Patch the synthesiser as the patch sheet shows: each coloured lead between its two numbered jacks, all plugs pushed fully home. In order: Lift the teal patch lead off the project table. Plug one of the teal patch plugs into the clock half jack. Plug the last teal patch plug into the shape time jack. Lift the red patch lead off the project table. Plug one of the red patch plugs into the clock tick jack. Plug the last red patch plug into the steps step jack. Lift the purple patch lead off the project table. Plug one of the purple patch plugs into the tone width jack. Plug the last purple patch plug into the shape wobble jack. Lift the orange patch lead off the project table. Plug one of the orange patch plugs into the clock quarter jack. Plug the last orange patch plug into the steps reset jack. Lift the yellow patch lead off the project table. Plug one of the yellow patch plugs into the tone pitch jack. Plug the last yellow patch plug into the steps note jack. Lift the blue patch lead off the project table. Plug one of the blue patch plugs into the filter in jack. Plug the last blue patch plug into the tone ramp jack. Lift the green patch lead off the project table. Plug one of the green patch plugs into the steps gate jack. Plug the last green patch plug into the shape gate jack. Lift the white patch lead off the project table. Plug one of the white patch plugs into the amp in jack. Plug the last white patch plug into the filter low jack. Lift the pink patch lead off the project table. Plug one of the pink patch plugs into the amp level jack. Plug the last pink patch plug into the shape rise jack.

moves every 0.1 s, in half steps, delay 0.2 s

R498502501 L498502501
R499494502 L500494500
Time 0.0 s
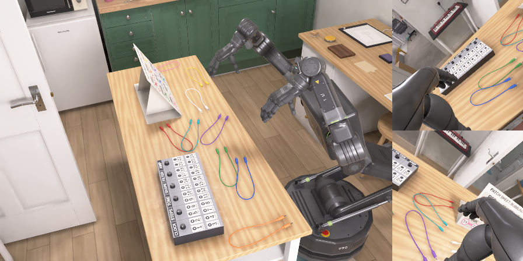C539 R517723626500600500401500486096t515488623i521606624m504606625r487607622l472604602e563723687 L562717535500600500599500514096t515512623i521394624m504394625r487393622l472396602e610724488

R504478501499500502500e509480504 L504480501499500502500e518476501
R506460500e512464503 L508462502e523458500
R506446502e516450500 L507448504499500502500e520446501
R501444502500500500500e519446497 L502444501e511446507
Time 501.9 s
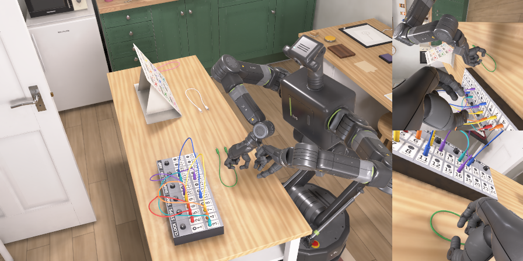C539 R524789536500600493400500507008t518531606i518563608m506543574r490540566l478539560e516703598 L538735479435576501499501400024t515473624i524434625m506434625r490459566l479461559e637723456

R496560503500496500500e469578499
R499550502e479564498
R499534502e486544501
R501522503
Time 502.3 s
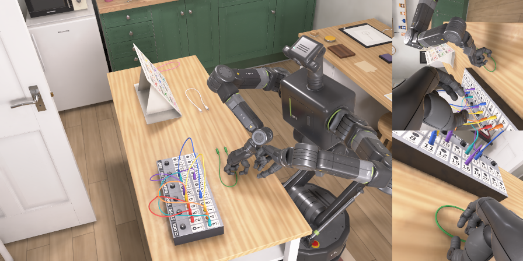C539 R523801536500600494400500504008t518531606i518563608m506543574r490540566l478539560e509720597 L538735479435576501499500400024t515473624i524434625m506434625r490459566l479461559e637723456

R501514503
R502506501
hold
hold
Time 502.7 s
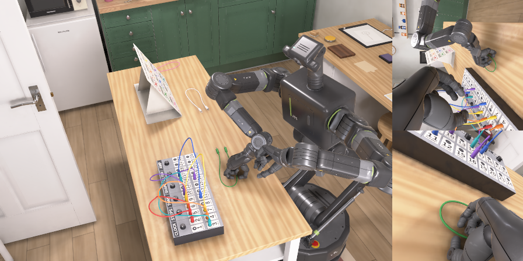C539 R523804536500600493400500504008t518531606i518563607m506543574r490540566l478539560e508723597 L538735479435576501499500400024t515473624i524434625m506434625r490459566l479461559e637723456

Rt500505500i500496500
hold
R501506503
Ri500496501
Ri500496501
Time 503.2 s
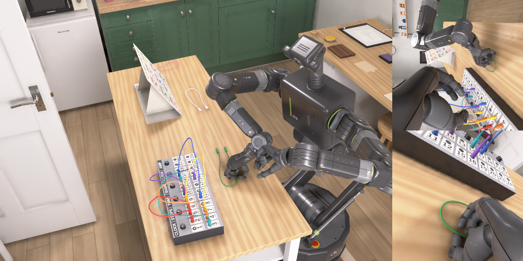C539 R523804536500600493400500504002t518535606i518560607m506543574r490540566l478539560e508723597 L538735479435576501499500400024t515473624i524434625m506434625r490459566l479461559e637723456

Rt500501501
Rt500502500i501496500
Rt500503500i501496500
R504504502i501496500
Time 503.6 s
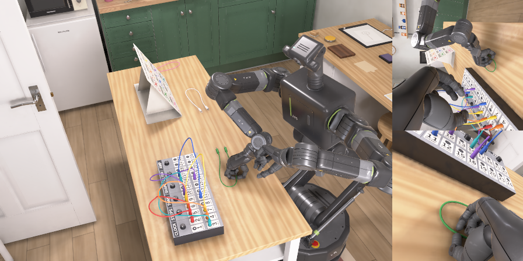C539 R522804536499600493400500504000t518536606i518557607m506543574r490540566l478539560e508723597 L538735479435576501499500400024t515473624i524434625m506434625r490459566l479461559e637723456

Ri500496501
R503504504t500503500i500496500
R503506504i500496500
Rt500504500i501495499
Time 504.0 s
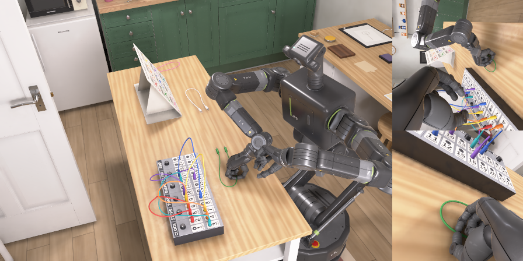C539 R523804536500600493400500504000t518538606i519553608m506543574r490540566l478539560e508723597 L538735479435576501499500400024t515473624i524434625m506434625r490459566l479461559e637723456

R503506504t501504498i501496498
Rt501512492i502488492m500500498r500500497l501500498
Rt503520486i504482486m500500497
R503504504t503521485i504480485m500500497r500500497l501500497
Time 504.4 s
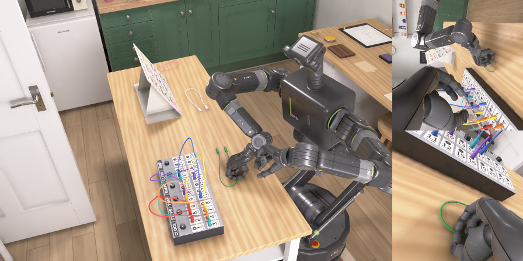C539 R523804536500600493400500504000t518539607i520553608m506543574r490540566l478539560e508723597 L538735479435576501499500400024t515473624i524434625m506434625r490459566l479461559e637723456

Rm500500497r500500497l501500497
R501504503i504481486m500500497r500500497
Rm500500497r500500497l500500498
Rt503521485m500500497r500500497l500500498
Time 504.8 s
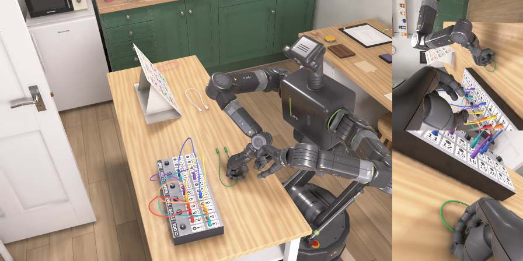C539 R523804536500600493400500504000t518539606i519551608m506543570r490540562l479539556e508723597 L538735479435576501499500400024t515473624i524434625m506434625r490459566l479461559e637723456

Rm500500497l500500498
Rm500500497r500501497l500501498
R501498503m500500497l500501498
R501488503
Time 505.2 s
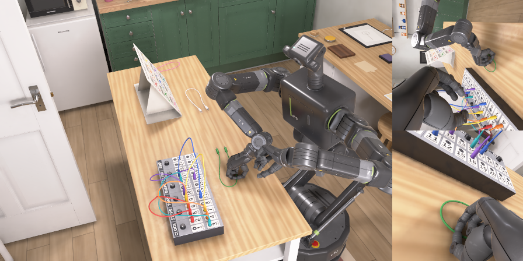C539 R523804536500600493400500504000t518539606i519551608m506544566r490540559l479540553e508723597 L538735479435576501499500400024t515473624i524434625m506434625r490459566l479461559e637723456

R501460503t503522485i504481485m500501498r499501499l500501499
R501426503r499501499l500501499
R503426504e509450516
R503462504m500501499r500501499l500501499e507470508
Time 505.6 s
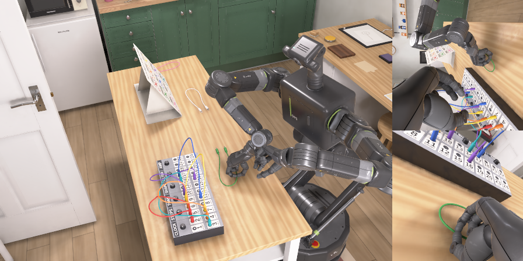C539 R523796536500600493400500504000t518539607i519551608m506544563r490542557l478541552e508719599 L538735479435576501499500400024t515473624i524434625m506434625r490459566l479461559e637723456

R501492503r500502499
hold
hold
hold
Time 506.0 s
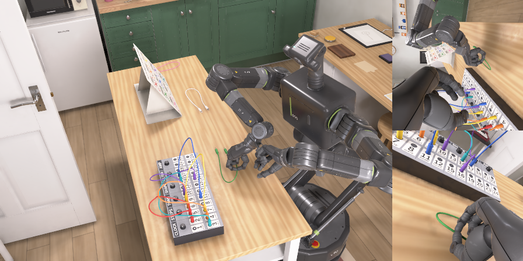C539 R523791536500600493400500504000t518539607i519551608m506545562r490543556l478542551e509715601 L538735479435576501499500400024t515473624i524434625m506434625r490459566l479461559e638723456

R494486520499500502500
R485472537501500503500
R477456556501500503500 L501502503
R471448566503500504500
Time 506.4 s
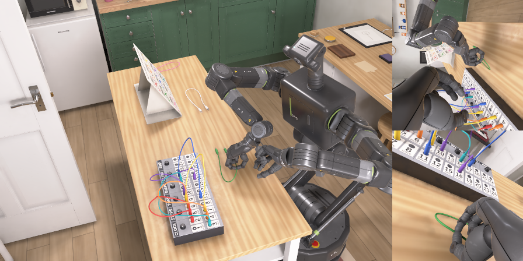C539 R522789538499600493400499504000t518539607i519551608m506545562r490543556l478542551e509714602 L538735479435576501499501400024t515473624i524434625m506434625r490459566l479461559e638723456

R469444570502500505500e497460582
R470444572502500505500e502462585
R471440571503500504500e505468587
R472436564503500504500e511470581 L501500503
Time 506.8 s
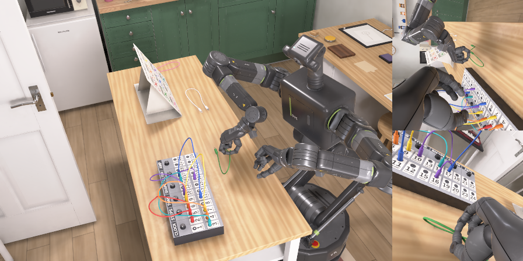C539 R515778551496600494400496504000t518540607i519551608m506545562r490543556l478542551e507708617 L538735479435576501499500400024t515473624i524434625m506434625r490459566l479461559e637723456

R477428556503500506500e516466575
R482420545503500506500e522466560
R488414535503500506500e524468547 L500504500
R491408525503500506500e527464538
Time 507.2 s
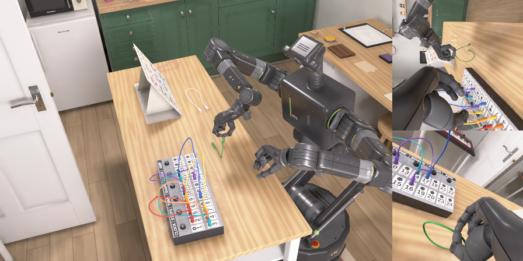C539 R510763564492600496400493503000t518540607i519552608m506545562r490543556l478542551e508701634 L538735479435576501499500400024t515473624i524434625m506434625r490459566l479461559e638723456

R493410521503500506500e528466529
R491408520503502506500e529466527
R493408521503500506500
R492408519503500506500 L501502503
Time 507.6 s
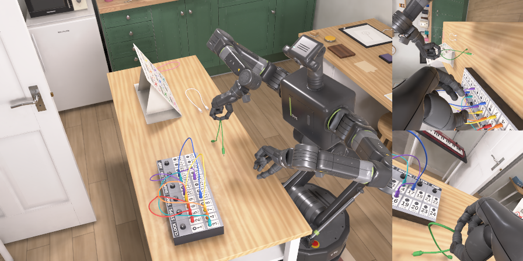C539 R507744568488599498401488503000t518540607i519552608m506545562r490543556l478542551e513694643 L538735479435576501499501400024t515473624i524434625m506434625r490459566l479461559e637723456

R494414506503498506500
R496424486503494504500
R499452452503486499500
R499482422502482496500e503484440 L502502501
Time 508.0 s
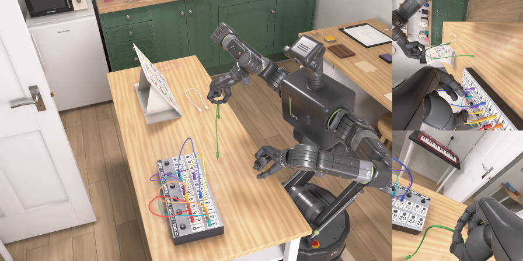C539 R505725570484599500401484502000t518540607i519552608m506545562r490543556l478542551e518689647 L538735479435576501499500400024t515473624i524434625m506434625r490459566l479461559e637724456

R498500406501478494500t503522484e500490429
R501502405501478494500 L500502500
R502502408501478494500
R502500408498478495500
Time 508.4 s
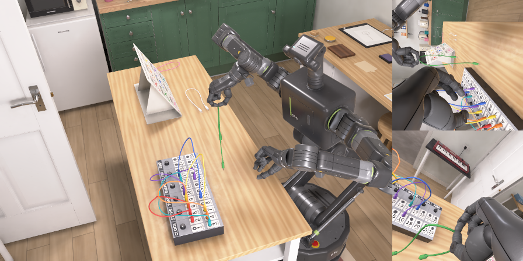C539 R505720554488599500401488489000t518540607i519552608m506545562r490543556l478542551e519686636 L538736479435576501499500400024t515473624i524434625m506434625r490459566l479461559e637723456

R502502408498478495500 L503502504
R500502407499478493500e509508425
R500502407499480493500 L501502503
R500500407499480493500
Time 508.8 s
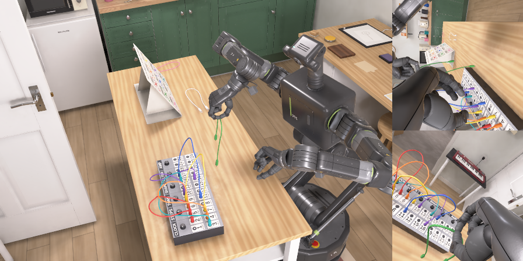C539 R506720534492600500404493473000t518540607i519552608m506545562r490543556l478542551e519687621 L538736479435576501499500400024t515473624i524434625m506434625r490459566l479461559e637724456

R502500408498478495500
R503502411500478496500 L501502503
R502502428500482496500
R502500451499488497500
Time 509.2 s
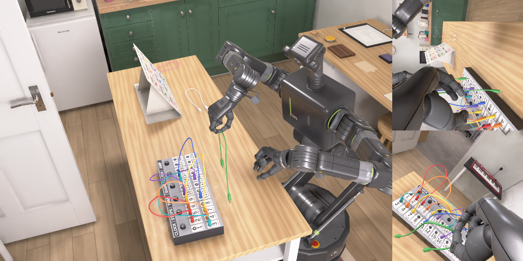C539 R507720514498600500409498459000t518540607i519552608m506545562r490543556l478542551e522690604 L538736479435576501499500400024t515473624i524434625m506434625r490459566l479461559e637724456

R500500479
R500500496
hold
hold
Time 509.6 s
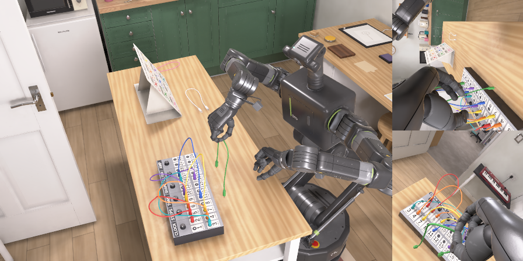C539 R507720504500600500412500452000t518540607i519552608m506545562r490543556l478542551e526694594 L538736478435576501499500400024t515473624i524434625m506434625r490459566l479461559e637724456

hold
hold
hold
L501500503
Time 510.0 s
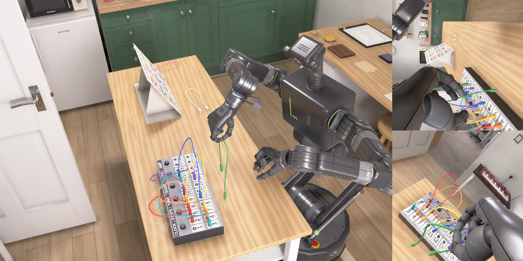C539 R507720504500600500412500452000t518540607i519552608m506545562r490543556l478542551e526694594 L538736479435576501499500400024t515473624i524434625m506434625r490459566l479461559e637724456

hold
hold
hold
hold
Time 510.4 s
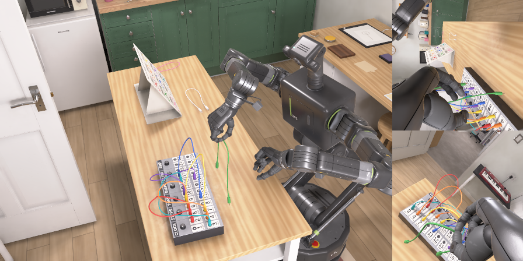C539 R507720504500600500412500452000t518540607i519552608m506545562r490543556l478542551e526694594 L538736478435576501499500400024t515473624i524434625m506434625r490459566l479461559e637724456

hold
hold
hold
hold
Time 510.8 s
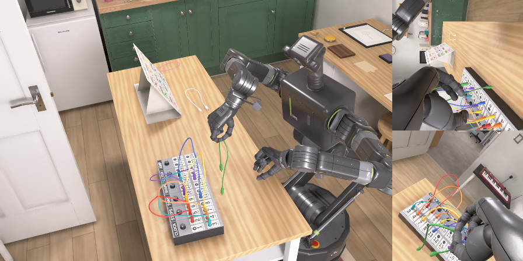C539 R507720504500600500412500452000t518540607i519552608m506545562r490543556l478542551e526694594 L538736478435576501499500400024t515473624i524434625m506434625r490459566l479461559e637724456

hold
hold
R500520504e499500502 L497520514499496502500
R502536505498500499500 L493544526498492504500
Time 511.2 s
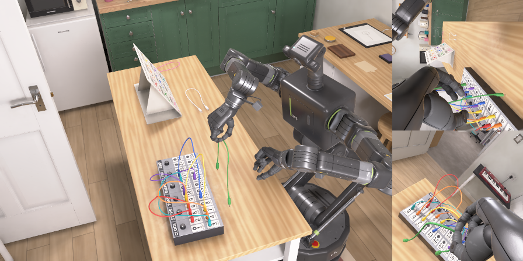C539 R507720504500600500412500452000t518540607i519552608m506545562r490543556l478542551e526694594 L538736478435576501499500400024t515473624i524434625m506434625r490459566l479461559e637724456

R500536504 L487566536500490504500e515518497
R498522504 L484576542499488506500e515516497
R501516503 L484582546498486508500e514516499
R501514503 L486582547500486509500
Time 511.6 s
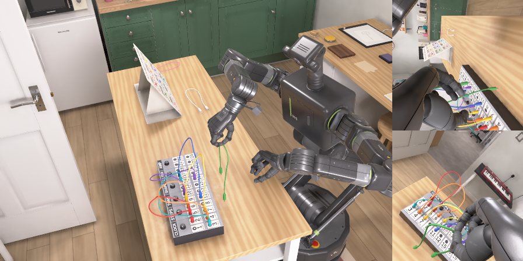C539 R507726504500600499412500452000t518540607i519552608m506545562r490543556l478542551e524695595 L535748484433574496506500400024t515473624i524434625m506434625r490459566l479461559e640727456

R499512502 L486580547500488509500
R498512504 L483582548501488507500
R498514504 L483584548499488506500
R498514504 L484582546498488508500e478506499
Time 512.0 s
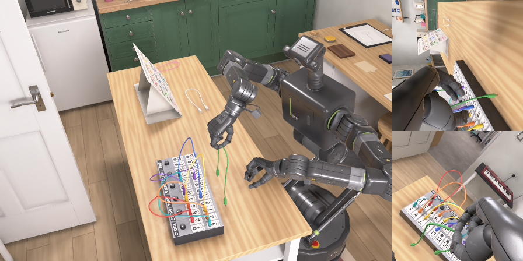C539 R507728504500600499412500452000t518540607i519552608m506545562r490543556l478542551e523696595 L532763492430571489515499401024t515473624i524434625m506434625r490459566l479461559e641730455

R501510503 L486566538498490508500e480500498
R501506503 L492544527500492504500e478496502
L497524514501496503500e487496502
R503500504500500500500 L501506507e500496500
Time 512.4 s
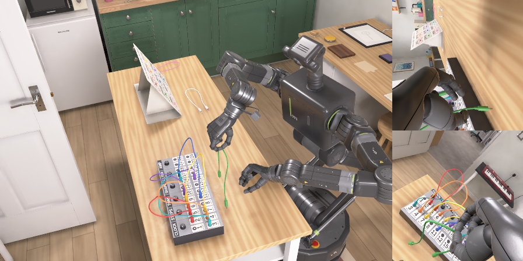C539 R506731504500600499412500452000t518540607i519552608m506545562r490543556l478542551e522697595 L528778500428568483523500403024t515473624i524434625m506434625r490459566l479461559e637732455

hold
hold
hold
hold
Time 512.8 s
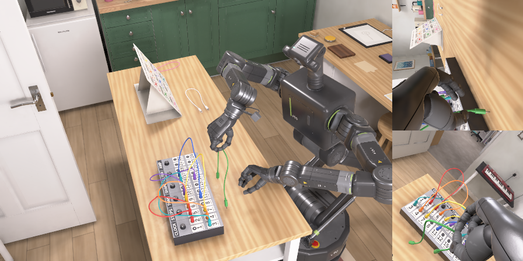C539 R506731504500600500412500452000t518540607i519552608m506545562r490543556l478542551e522697595 L528779501428567483524500403024t515473624i524434625m506434625r490459566l479461559e636731455

hold
hold
hold
hold
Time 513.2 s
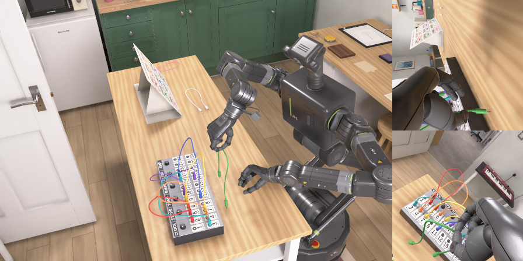C539 R506731504500600500412500452000t518540607i519552608m506545562r490543556l478542551e522697595 L528779501428567483524500403024t515473624i524434625m506434625r490459566l479461559e636731455

hold
hold
hold
hold
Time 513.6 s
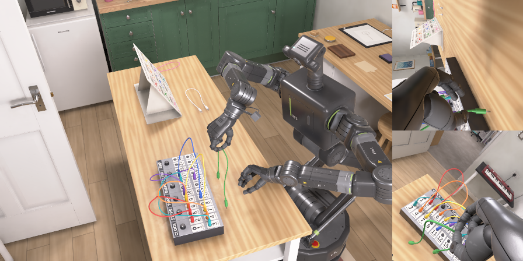C539 R506731504500600500412500452000t518540607i519552608m506545562r490543556l478542551e522697595 L528779501428567483524500403024t515473624i524434625m506434625r490459566l479461559e636731455

hold
hold
hold
hold
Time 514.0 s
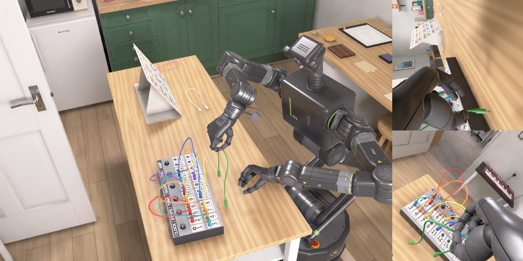C539 R506731504500600500412500452000t518540607i519552608m506545562r490543556l478542551e522697595 L528779501428567483524500403024t515473624i524434625m506434625r490459566l479461559e636731455

hold
hold
hold
hold
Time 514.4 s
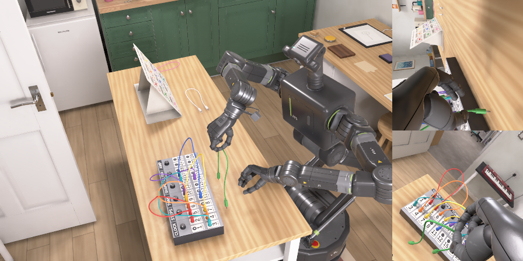C539 R506731504500600500412500452000t518540607i519552608m506545562r490543556l478542551e522697595 L528779501428567483524500403024t515473624i524434625m506434625r490459566l479461559e636731455

hold
hold
hold
hold
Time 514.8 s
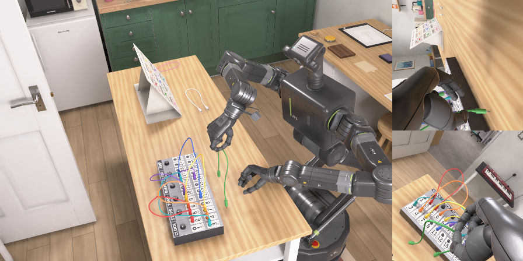C539 R506731504500600500412500452000t518540607i519552608m506545562r490543556l478542551e522697595 L528779501428567483524500403024t515473624i524434625m506434625r490459566l479461559e636731455

hold
hold
hold
hold
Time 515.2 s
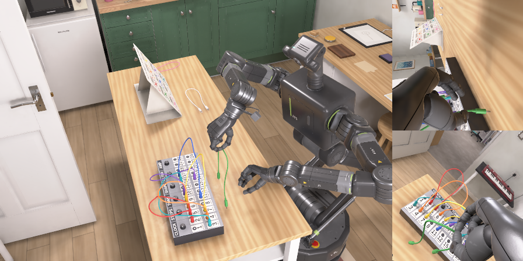C539 R506731504500600500412500452000t518540607i519552608m506545562r490543556l478542551e522697595 L528779501428567483524500403024t515473624i524434625m506434625r490459566l479461559e636731455

hold
hold
hold
hold
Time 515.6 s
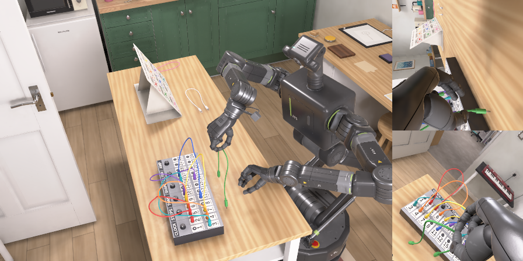C539 R506731504500600500412500452000t518540607i519552608m506545562r490543556l478542551e522697595 L528779501428567483524500403024t515473624i524434625m506434625r490459566l479461559e636731455

hold
hold
hold
hold
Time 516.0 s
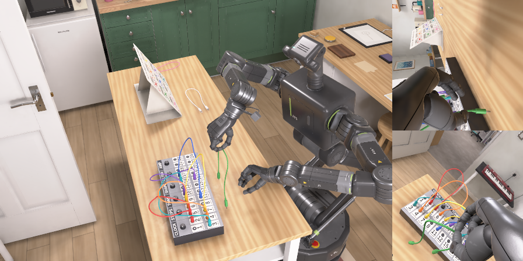C539 R506731504500600500412500452000t518540607i519552608m506545562r490543556l478542551e522697595 L528779501428567483524500403024t515473624i524434625m506434625r490459566l479461559e636731455

hold
hold
hold
hold
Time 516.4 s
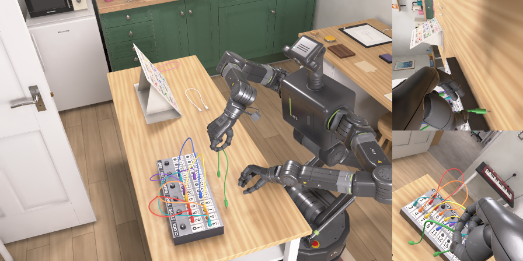C539 R506731504500600500412500452000t518540607i519552608m506545562r490543556l478542551e522697595 L528779501428567483524500403024t515473624i524434625m506434625r490459566l479461559e636731455

hold
hold
hold
hold
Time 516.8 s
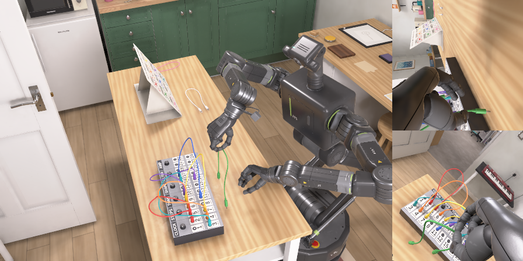C539 R506731504500600500412500452000t518540607i519552608m506545562r490543556l478542551e522697595 L528779501428567483524500403024t515473624i524434625m506434625r490459566l479461559e636731455

hold
L486512504490500497500
L470524504480500496500
L456534506471500496500
